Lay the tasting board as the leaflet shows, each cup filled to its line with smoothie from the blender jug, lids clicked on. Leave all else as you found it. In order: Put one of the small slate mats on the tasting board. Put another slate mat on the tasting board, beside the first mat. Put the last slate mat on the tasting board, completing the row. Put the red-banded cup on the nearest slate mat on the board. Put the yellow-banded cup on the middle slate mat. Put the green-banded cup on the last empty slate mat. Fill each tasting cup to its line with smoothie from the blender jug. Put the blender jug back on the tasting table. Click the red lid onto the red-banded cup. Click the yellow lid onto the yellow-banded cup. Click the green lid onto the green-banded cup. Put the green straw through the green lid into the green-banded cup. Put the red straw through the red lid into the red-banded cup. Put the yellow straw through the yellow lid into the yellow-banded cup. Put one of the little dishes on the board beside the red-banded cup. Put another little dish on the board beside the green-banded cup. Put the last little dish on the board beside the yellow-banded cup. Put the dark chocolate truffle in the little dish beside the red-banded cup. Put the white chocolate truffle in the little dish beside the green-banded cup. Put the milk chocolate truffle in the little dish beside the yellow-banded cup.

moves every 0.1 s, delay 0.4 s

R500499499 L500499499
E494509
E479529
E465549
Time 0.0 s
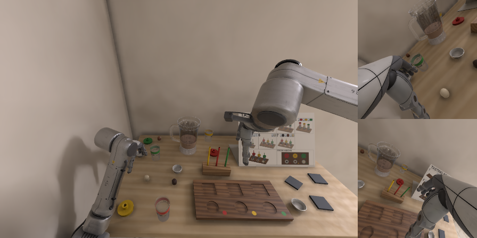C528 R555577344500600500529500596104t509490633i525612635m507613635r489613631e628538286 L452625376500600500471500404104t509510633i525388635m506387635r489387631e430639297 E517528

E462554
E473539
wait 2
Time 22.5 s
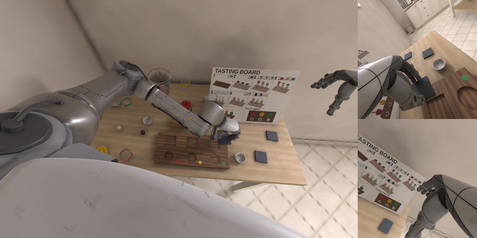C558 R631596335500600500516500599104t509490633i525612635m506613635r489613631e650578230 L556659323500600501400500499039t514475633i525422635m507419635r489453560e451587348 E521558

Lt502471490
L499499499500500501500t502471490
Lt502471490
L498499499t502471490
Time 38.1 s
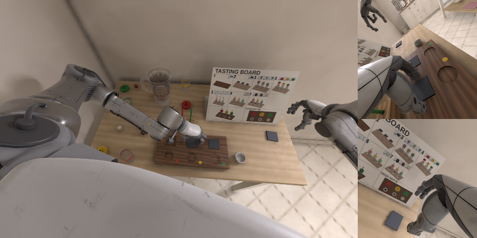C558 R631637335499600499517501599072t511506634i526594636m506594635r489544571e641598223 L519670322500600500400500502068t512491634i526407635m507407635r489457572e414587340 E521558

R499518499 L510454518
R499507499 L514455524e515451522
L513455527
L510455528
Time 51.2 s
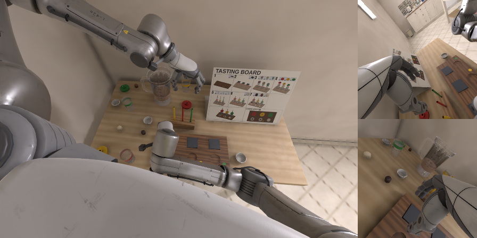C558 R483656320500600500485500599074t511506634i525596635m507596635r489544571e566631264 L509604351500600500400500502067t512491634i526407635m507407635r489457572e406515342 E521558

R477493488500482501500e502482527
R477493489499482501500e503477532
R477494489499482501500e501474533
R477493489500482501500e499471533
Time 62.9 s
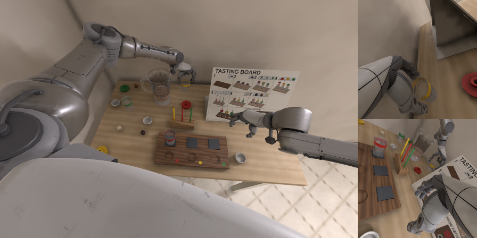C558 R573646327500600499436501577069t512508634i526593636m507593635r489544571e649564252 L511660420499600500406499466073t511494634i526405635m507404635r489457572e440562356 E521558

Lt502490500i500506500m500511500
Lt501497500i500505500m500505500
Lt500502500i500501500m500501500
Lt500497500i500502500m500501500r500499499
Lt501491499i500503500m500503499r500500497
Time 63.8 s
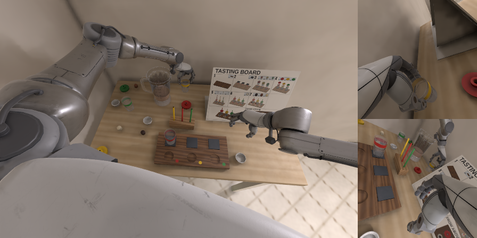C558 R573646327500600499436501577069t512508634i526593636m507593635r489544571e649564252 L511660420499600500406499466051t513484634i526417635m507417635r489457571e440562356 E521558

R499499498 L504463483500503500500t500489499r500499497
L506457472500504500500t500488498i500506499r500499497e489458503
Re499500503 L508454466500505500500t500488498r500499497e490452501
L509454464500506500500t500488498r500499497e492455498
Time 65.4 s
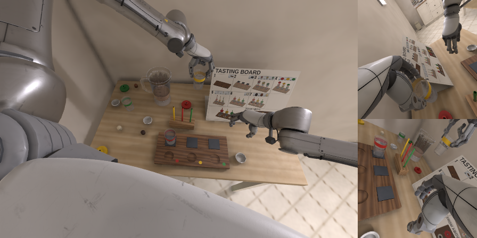C558 R573646327500600499436501577069t512508634i526593636m507593635r489544571e650563252 L527609378499600500400499491048t513483634i526418635m507419635r489454560e433510351 E521558

L498522450499508499500t500488498
L490533457499507499500t500488499
L483541464499507499500t500488499
L478545470499507499500t500488499
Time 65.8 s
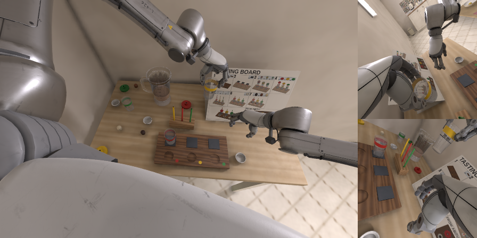C558 R573646327500600499436501577069t512508634i526593636m507593635r489544571e649563252 L536604357499600501400499502048t513483634i526418635m507419635r489454560e435508351 E521558

L476546474499506500500t500488498
L476547475500506500500t500488498
L478545476500506500500t500488498e487543497
L479541478499504500500t500488498e488538495
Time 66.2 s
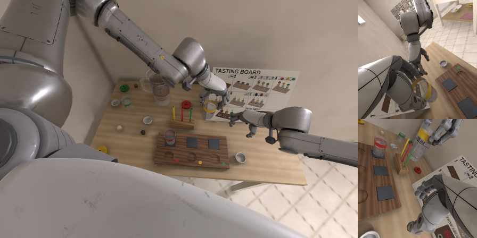C558 R573646327500600499436501577069t512508634i526593636m507593635r489544571e649563252 L533617338499600501401499512048t513483634i526418635m507419635r489454560e431526355 E521558

L483533482499502500500t500488499e489532494
L487524486t500488499e491526494
L493512492t500488499e496513497
L497504497t500488498e500502500
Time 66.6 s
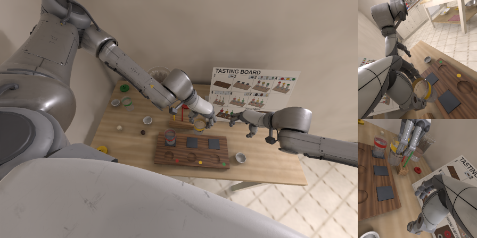C558 R573646327500600499436501577069t512508634i526593636m507593635r489544571e650564252 L524637328499600500402499521048t513483634i526418635m507419635r489454560e424547354 E521558

Lt500488498
Lt500488498
Lt500488499
Lt500488499
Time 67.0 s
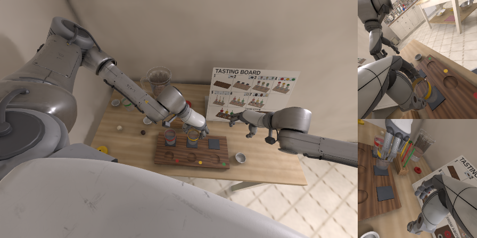C558 R573646327500600499436501577069t512508634i526593636m507593635r489544571e650564252 L519648322499600500403499523048t513483634i526418635m507419635r489454560e420558352 E521558

Lt500488499
L499500500t500488498
Lt500488498
Lt500488498
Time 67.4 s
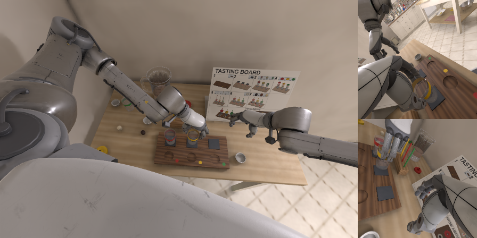C558 R573646327500600499436501577069t512508634i526593636m507593635r489544571e649564252 L519648322499600500403499523048t513483634i526418635m507419635r489454560e420558352 E521558

Lt500488498
Lt500488499
L500503499t500488499
L500509499t500488499
L500513498t500488498
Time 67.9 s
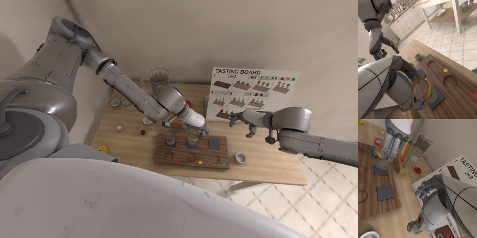C558 R573646327500600499436501577069t512508634i526593636m507593635r489544571e650564252 L519648323499600500403499523048t513483634i526418635m507419635r489454560e420558352 E521558

L500513498t500488498
L500510499t500488498
Lt500488499
L499500499501500499500t500488499
Lt500488499
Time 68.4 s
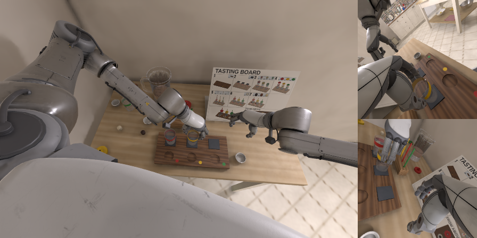C558 R573646327500600499436501577069t512508634i526593636m507593635r489544571e650564252 L519651322499600500403499523048t513483634i526418635m507419635r489454560e421561352 E521558

L499500499t500488498
Lt500488498
Lt500494500i499503500m500503500
Lt500500501i500501500m500501500
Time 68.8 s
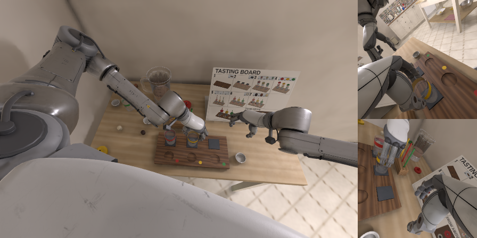C558 R573646327500600499436501577069t512508634i526593636m507593635r489544571e649564252 L519654323500600500403500523048t513483634i526418635m507419635r489454560e420563351 E521558

Lt500501500i500499500m500499500
hold
Lt500500499i500499500m500499500
Lt500501500i500499500m500499500
Lt499505500i500495500m500495500r500500501
Lt499507500i500492500m500491500r500502505
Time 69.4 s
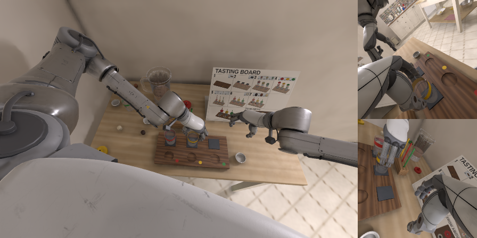C558 R573646327500600499436501577069t512508634i526593636m507593635r489544571e649564252 L519654323500600500403500523051t513484634i526417635m507418636r489454560e420564351 E521558

Lt499509500i500490500m500489500r501503507
Lt499505500r500502507
Lr500501505
Lr500500504
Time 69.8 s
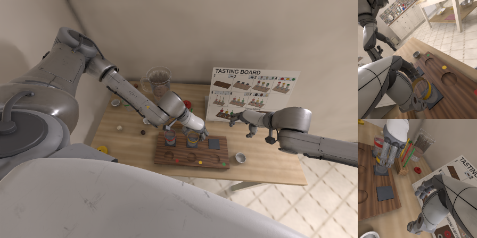C558 R573646327500600499436501577069t512508634i526593636m507593635r489544571e650564252 L519654322500600500403500523057t512487634i526413635m507414636r489454561e420564351 E521558

R506499497 L499492499
R517499492 L500480501i499499500
R525499489500504500500 L500468507501500502500
R527500487500509501500 L499460516505499504500
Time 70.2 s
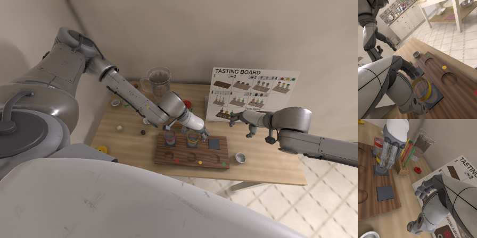C558 R573646327500600499436501577069t512508634i526593636m507593635r489544571e650564252 L519654322500600500403500523072t511494634i526405635m507405636r489457569e420564351 E521558

R526500488500514500500e506502474 L497457525509497506500
R521500490500518500500e504507476 L496459532511496506500
R518499492501519500500 L494462538511494506500
R517500493501519499500 L494465542511493506500e507453498
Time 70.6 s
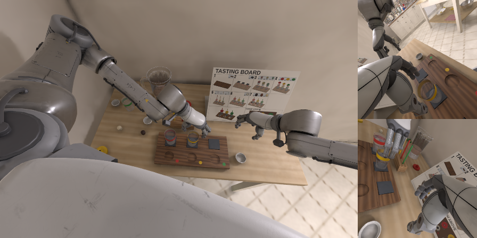C558 R581646324500600499439501579069t512508634i526593636m507593635r489544571e652561247 L519645325498600502403498523073t511494634i525404635m507405636r489457571e421557352 E521558

R517500492500519499500 L493469544511493507500
R517500492500518500500 L493474546510494508500
R514499493500514500500 L490482546506495509500
R507499496 L485491543502496510500
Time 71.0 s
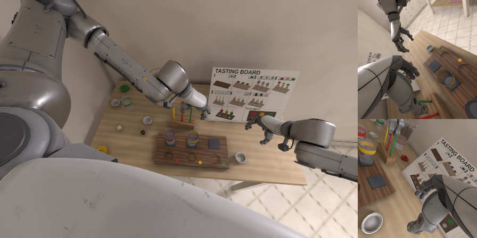C558 R591646321499600500461500592069t512508634i526593636m507593635r489544571e654563236 L517628340490598516402487514073t511494634i525404635m507405636r489457571e421536354 E521558

L481498534496498511500
L478500525491501510500
L477499516488504507500
L478496507486506504500
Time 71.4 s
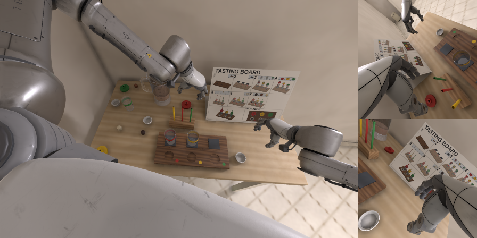C558 R597646318499600500483500599069t512508634i526593636m507593635r489544571e654566228 L512618360477594525403475505073t511494634i525404635m507405636r489457571e424519352 E521558

L479494501485509502500
L480493499486513500500
L478492501488515497500e480519502
L476491503490516496500
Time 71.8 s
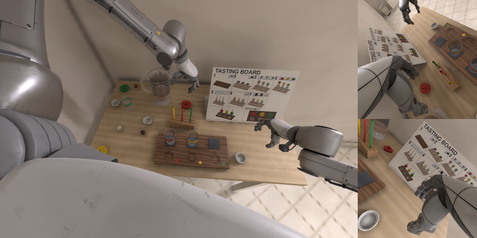C558 R597646318499600499483500599069t512508634i526593636m507593635r489544571e654567227 L503618369466593513407465512073t511494634i525404635m507405636r489457571e430508350 E521558

L475491505493517496500
L475492507495518495500
L474492509497519495500
L472493510498519495500e487509497
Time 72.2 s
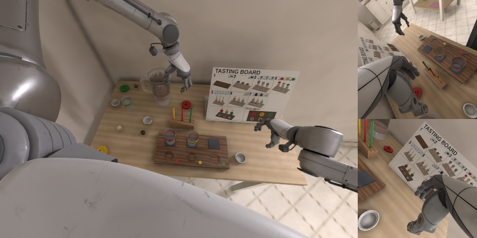C558 R597646318499600500483500599069t512508634i526593636m507593635r489544571e654567227 L495616370470595502411471535073t511494634i525404635m507405636r489457571e424511349 E521558

L471494511499518496500
L470494511500518496500
L469494511501519496500
L468494512502519496500
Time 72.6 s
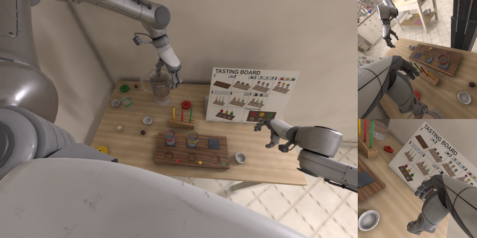C558 R597646318500600500483500599069t512508634i526593636m507593635r489544571e654567227 L485612373478597504422480559073t511494634i525404635m507405636r489457571e415517347 E521558

L467494511502519496500e490504496
L466495510501518495500e490503495
L465496509501518495500e491503496
L464499509500518496500
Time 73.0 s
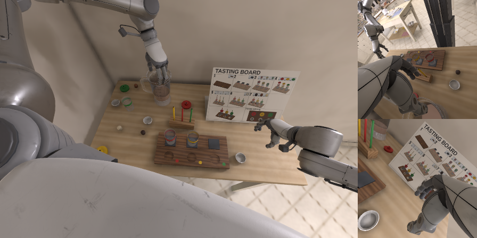C558 R597646318500600500483500599069t512508634i526593636m507593635r489544571e654567227 L473609378487599509439485578073t511494634i525404635m507405636r489457571e408519345 E521558

L461506508499518496500
L457515507498518495500
L456525505497515496500
L459534503497510499500e499521504
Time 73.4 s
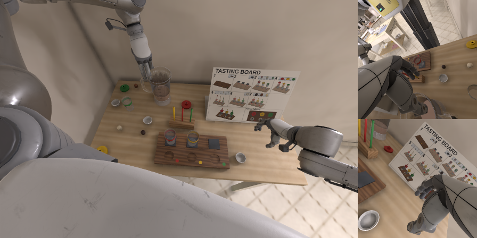C558 R597646318500600500483500599069t512508634i526593636m507593635r489544571e654567227 L459607383498599513461487591073t511494634i525404635m507405636r489457571e402520342 E521558

L464541499496506501500e503521505
L468546495496502503500e505524507
L473546492496499504500e506525507
L477543490497498505500
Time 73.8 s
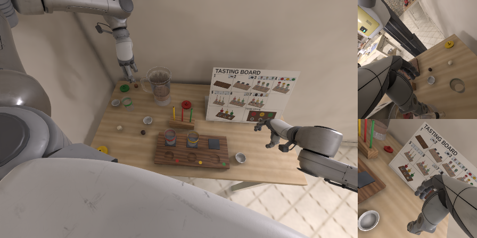C558 R597646318500600500483500599069t512508634i526593636m507593635r489544571e654567228 L442615386508599509483492598073t511494634i525404635m507405636r489457571e397525340 E521558

L482536490498498505500
L487526491499498504500
L493516494499498503500
L498506496
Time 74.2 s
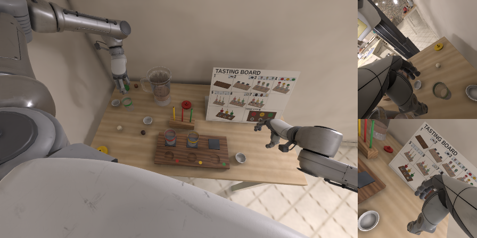C558 R597646318500600499483500599069t512508634i526593636m507593635r489544571e654567227 L429634384505600502485499599073t511494634i525404635m507405636r489457571e398535342 E521558

L500500498
hold
hold
hold
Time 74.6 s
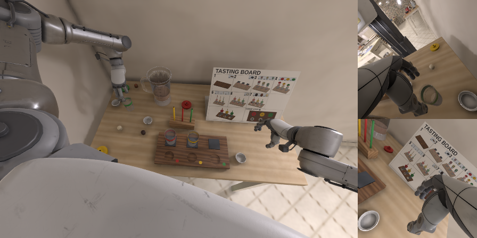C558 R597646318500600500483500599069t512508634i526593636m507593635r489544571e654567227 L424645381500600499482501598073t511494634i525404635m507405636r489457571e399542343 E521558

hold
R501500499 L501499499
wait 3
L500509498
L500520498
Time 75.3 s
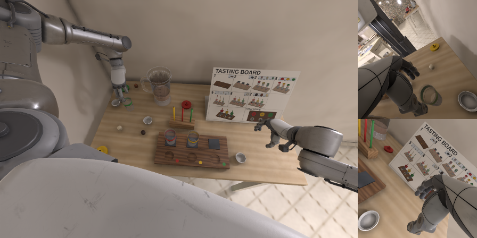C558 R598646318500600500483500599069t512508634i526593636m507593635r489544571e654567227 L424645381499600500482500598073t511494634i525404635m507405636r489457571e399542343 E521558

L500525498e511517506
L500525498e513516507
L500522498
L500518498
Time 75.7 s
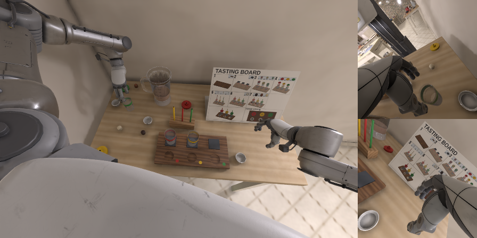C558 R598646318500600500483500599069t512508634i526593636m507593635r489544571e654567227 L425646381499600500482500598073t511494634i525404635m507405636r489457571e399543343 E521558

L500509499
L500503498
hold
hold
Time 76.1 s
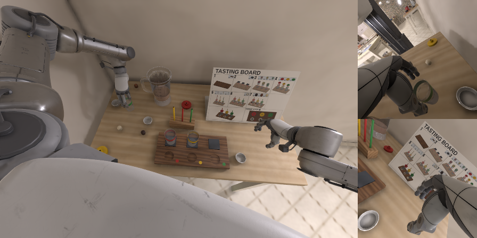C558 R598646318500600499483500599069t512508634i526593636m507593635r489544571e654567227 L425657380499600499482501598073t511494634i525404635m507405636r489457571e403550345 E521558

Lt500499500i500502500m500502500
Lt501496500i500505500m500505500
Lt501492500i500509500m500508500
Lt502490500i500510500m500510500
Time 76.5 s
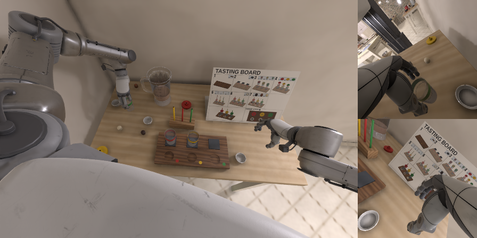C558 R598646318500600500483500599069t512508634i526593636m507593635r489544571e654567227 L425660380499600500482500598073t511494634i525404635m507405636r489457571e404552346 E521558

Lt502490500i500510500
Lt501492500i500505500m500505500
Lt500501500i501500500m500501500
Lt500497500i500501500m500503499r500500499
